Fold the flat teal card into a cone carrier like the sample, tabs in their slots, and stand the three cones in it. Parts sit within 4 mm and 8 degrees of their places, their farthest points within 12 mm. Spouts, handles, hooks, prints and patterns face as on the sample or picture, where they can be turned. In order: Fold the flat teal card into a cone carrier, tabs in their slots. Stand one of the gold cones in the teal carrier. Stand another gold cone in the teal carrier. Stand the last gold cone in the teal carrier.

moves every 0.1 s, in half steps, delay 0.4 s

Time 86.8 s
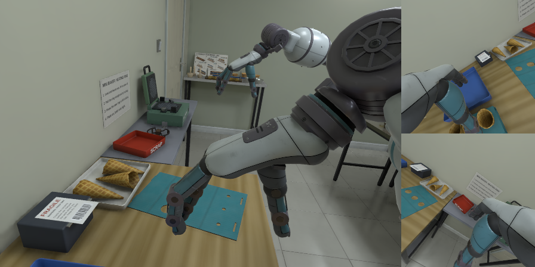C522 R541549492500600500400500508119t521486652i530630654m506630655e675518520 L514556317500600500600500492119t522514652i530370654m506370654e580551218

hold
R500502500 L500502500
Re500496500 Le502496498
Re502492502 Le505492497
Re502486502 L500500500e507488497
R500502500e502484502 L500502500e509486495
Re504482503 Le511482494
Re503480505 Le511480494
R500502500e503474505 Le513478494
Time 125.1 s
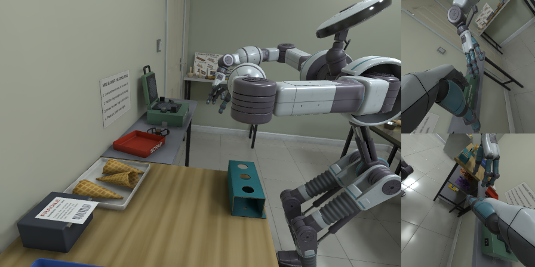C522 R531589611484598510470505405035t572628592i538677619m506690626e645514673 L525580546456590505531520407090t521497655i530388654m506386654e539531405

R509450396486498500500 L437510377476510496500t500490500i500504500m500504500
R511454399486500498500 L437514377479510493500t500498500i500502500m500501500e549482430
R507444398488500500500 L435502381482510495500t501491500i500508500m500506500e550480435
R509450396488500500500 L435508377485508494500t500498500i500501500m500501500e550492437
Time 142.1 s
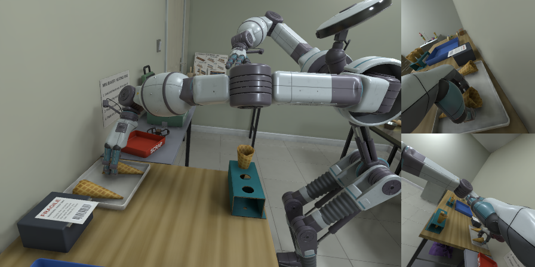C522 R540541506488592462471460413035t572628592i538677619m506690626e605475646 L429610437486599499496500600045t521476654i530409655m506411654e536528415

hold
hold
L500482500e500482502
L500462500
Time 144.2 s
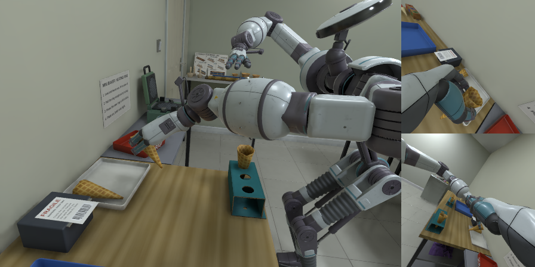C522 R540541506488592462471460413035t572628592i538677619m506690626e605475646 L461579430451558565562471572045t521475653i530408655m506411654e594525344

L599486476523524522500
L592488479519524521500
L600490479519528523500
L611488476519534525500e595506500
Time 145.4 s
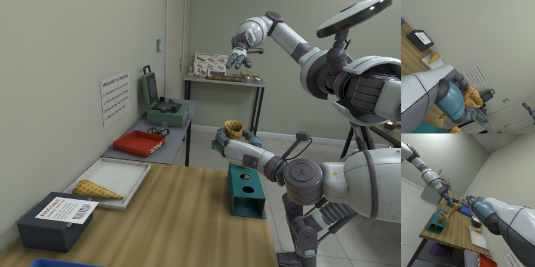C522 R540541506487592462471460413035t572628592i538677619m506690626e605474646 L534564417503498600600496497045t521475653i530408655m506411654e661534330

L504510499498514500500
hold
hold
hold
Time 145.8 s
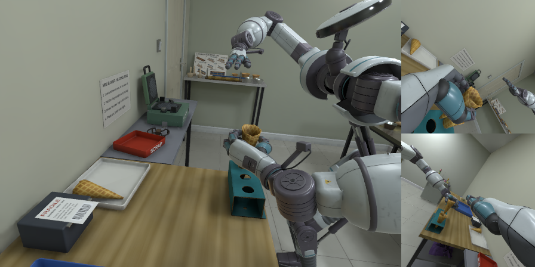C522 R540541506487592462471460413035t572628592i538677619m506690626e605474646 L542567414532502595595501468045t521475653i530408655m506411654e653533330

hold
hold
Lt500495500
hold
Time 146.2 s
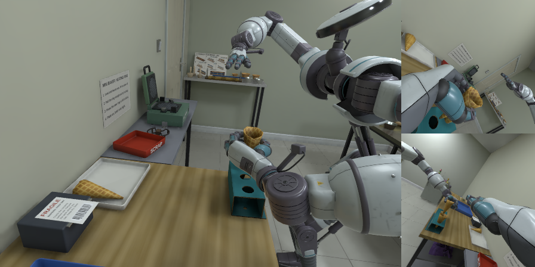C522 R540541506487592462471460413035t572628592i538677619m506690626e605474646 L543567414536503593593500464045t521475653i530408655m506411654e651533330

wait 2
L500516500
L500534500
L502552500500500498500
L500560498
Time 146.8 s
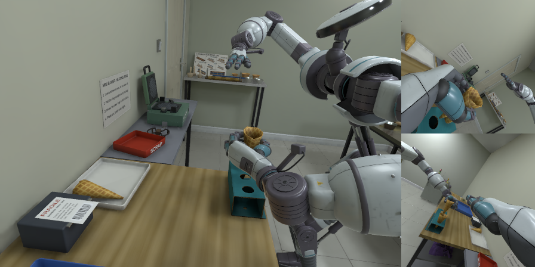C522 R540541506488592462471460413035t572628592i538677619m506690626e605474646 L543567414536503593593500464045t520475654i530408655m506411654e651533330

L500562498500500498500
L500558500
L500548500
L500538500498500500500
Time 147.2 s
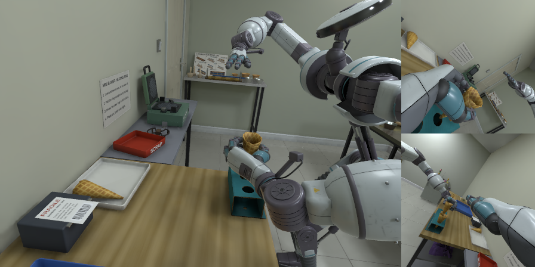C522 R540541506487592462471460413035t572628592i538677619m506690626e605474646 L543574414536502593593500464045t520475654i530408655m506411654e649533330

L502528500
L500518500
L500512500
L500510500
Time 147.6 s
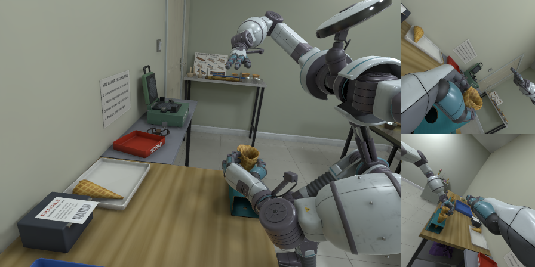C522 R540541506487592462471460413035t572628592i538677619m506690626e605474646 L543586414536502593593499464045t520475654i530408655m506411654e643535330

L500508500
hold
hold
hold
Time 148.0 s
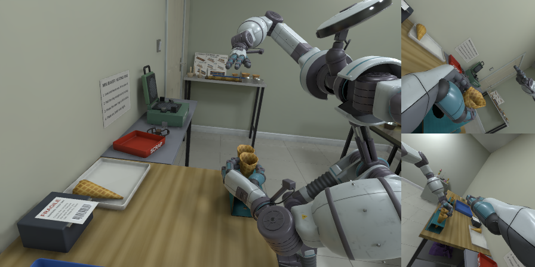C522 R540541506487592462471460413035t572628592i538677619m506690626e605474646 L543590414536502593593499464045t521475654i530408655m506411654e641535330

L500498500498500498500
L498494500496500497500
L498494498496500497500
L498498498496500497500
L500504498
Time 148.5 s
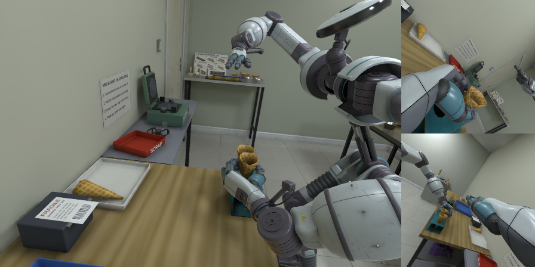C522 R540541506487592462471460413035t572628592i538677619m506690626e605474646 L543591414536502593593499464045t522475654i530409655m506411654e641535330

L500506500
hold
hold
hold
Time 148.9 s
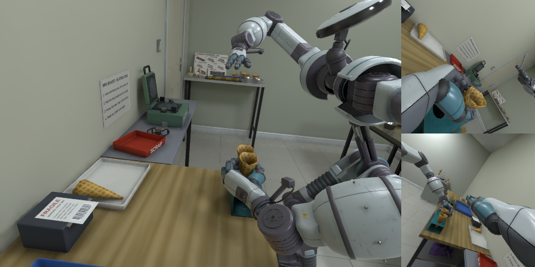C522 R540541506488592462471460413035t572628592i538677619m506690626e605474646 L542590414536504593593496464045t521475654i530409655m506410654e642535330

L500496498498500498500
L500490498
L500490500
hold
L500502500
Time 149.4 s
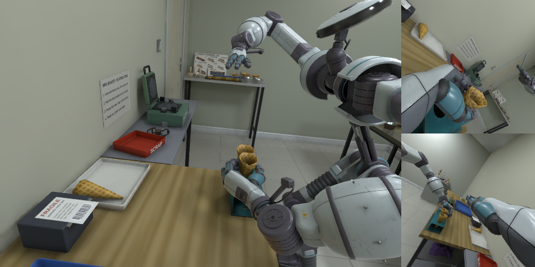C522 R540541506487592462471460413035t572628592i538677619m506690626e605474646 L542590414536504593593496464045t521475654i530409655m506410654e642534330

L500506500
L500510500
L500510500
hold
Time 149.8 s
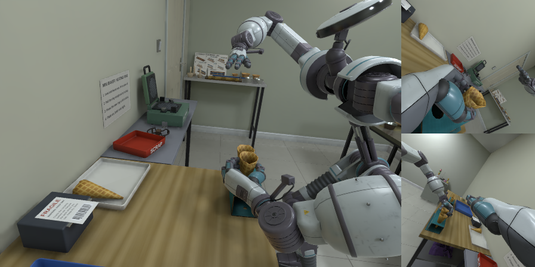C522 R540541506488592462471460413035t572628592i538677619m506690626e605474646 L543589414536504593593495464045t521475654i530409655m506410654e643534330

hold
hold
L500498500500500498500
L500492500
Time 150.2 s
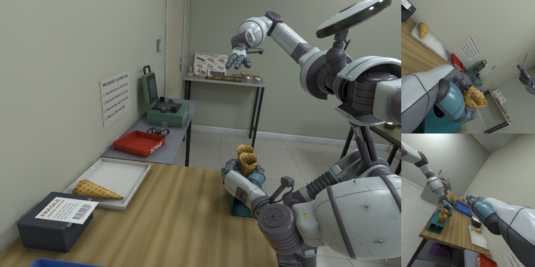C522 R540541506488592462471460413035t572628592i538677619m506690626e605474646 L542590414536504593593495464045t521475654i530409655m506410654e642534330

L500492500499500496500
L500496500499500496500
L500502500
L500504500
L500508500
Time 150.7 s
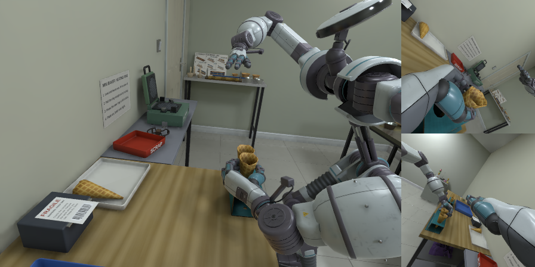C522 R540541506488592462471460413035t572628592i538677619m506690626e605474646 L543590414536504593593494464045t521475654i530409654m506410654e643534330

L500508500
L500506500
hold
hold
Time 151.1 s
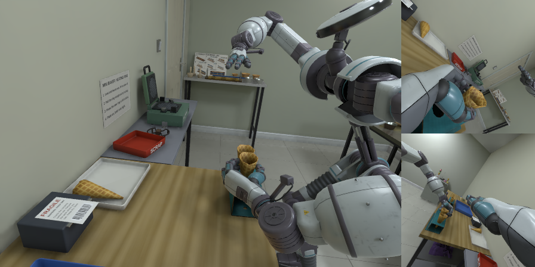C522 R540541506488592462471460413035t572628592i538677619m506690626e605474646 L543590414536504593593492464045t521475654i530409654m506410654e643534330

Lt500496499i500503500
Lt500499500i500501500
Lt500501500i500499500
Lm500499500
Lt500501500i500499500m500498500
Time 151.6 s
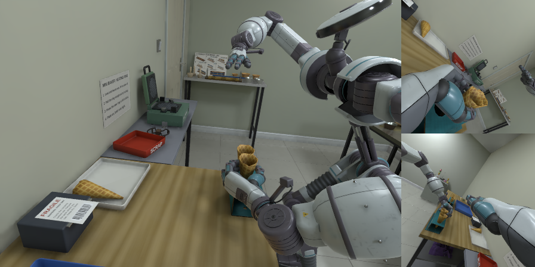C522 R540541506488592462471460413035t572628592i538677619m506690626e605474646 L543591414536503593593492464045t521475654i530409654m506410654e642534330

Lt500501500i500499500m500498500
Lt500503500i500497500m500496500
Lt500506500i500494500m500494500
Lt501507500i500492500m500492500
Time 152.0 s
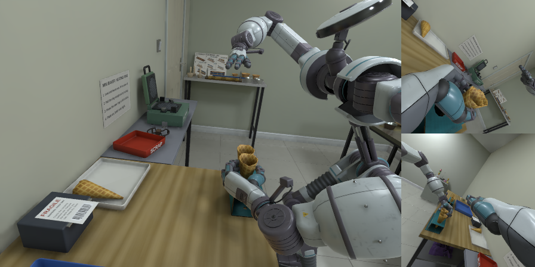C522 R540541506488592462471460413035t572628592i538677619m506690626e605474646 L543591414536504593593492464048t520477654i530407655m506409654e642534330

Li500495500
Li500498500
hold
hold
hold
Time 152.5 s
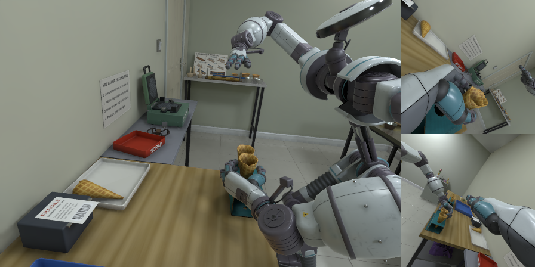C522 R540541506488592462471460413035t572628592i538677619m506690626e605474646 L543591414536504593593492464059t521482654i530401655m506403655e642534330

L499500496
L493500481
L485498463500498500500
L476496444498490500500e512504500
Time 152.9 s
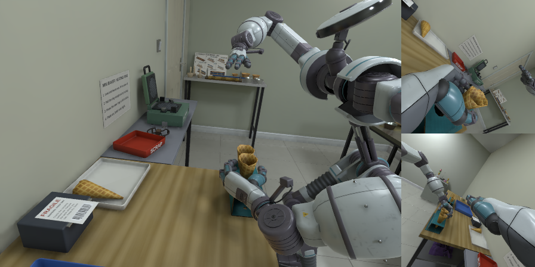C522 R540541506488592462471460413035t572628592i538677619m506690626e605474646 L543591414536504593593492464064t521484654i530400655m506400655e642534330

Re500506500 L468496432496480499500e527504498
L460496441492462499500
L452492458490448499500
L441494475488442496500
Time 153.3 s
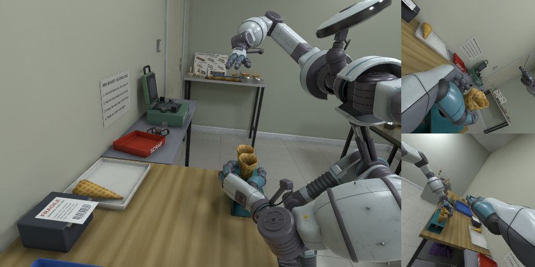C522 R540541506487592462471460413035t572628592i538677619m506690626e605474646 L541591410536504593593492465064t521484654i530400655m506400655e642534330

L425492485489440494500e540500500
L402492493487440492500e512506500
L385492499484442487500e480508501
L372492507482448485500
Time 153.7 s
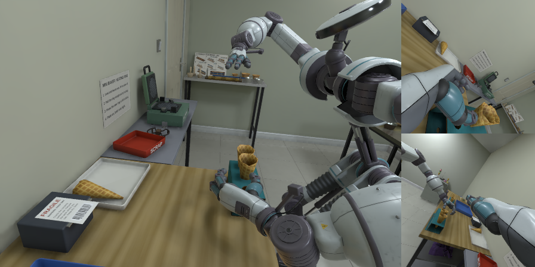C522 R540541505488592462471460413035t572628592i538677619m506690626e605475646 L532590398512508599599490489064t521484654i530400655m506400655e650534330

L373494511480454483500
L401494512484468487500
L438496511487480490500
L457494506491486493500
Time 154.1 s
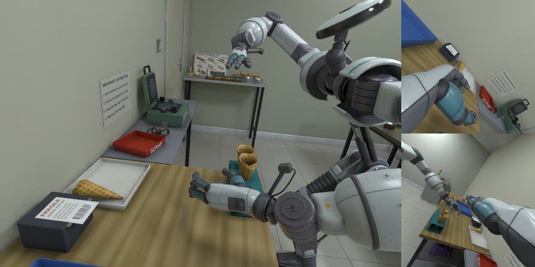C522 R540541506487592462471460413035t572628592i538677619m506690626e605475646 L507589396469520593593484534064t521484654i530400655m506400655e649535330

L463494507493488493500
L461494506493488495500
L458498508491490493500
L450498507489488492500
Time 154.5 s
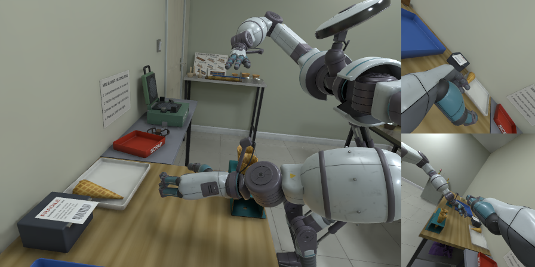C522 R539541506488592462471460413035t572628592i538677619m506690626e605475646 L488589397453532582582482554064t521484654i530400655m506400655e637534330

L419498514482480485500e414506518
L386496521471472477500e370504533
L368496529464468470500e339498551
L374504530458466467500
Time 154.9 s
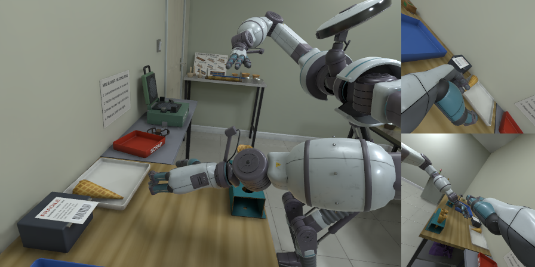C522 R540541506487592462471460413035t572628592i538677619m506690626e605475646 L481588398449538577578481560064t521484654i530400655m506400655e632535331

L386502530456466467500
L401502528456466469500e338486595
L415504526458464469500e344480608
L424506523458464471500e355480620
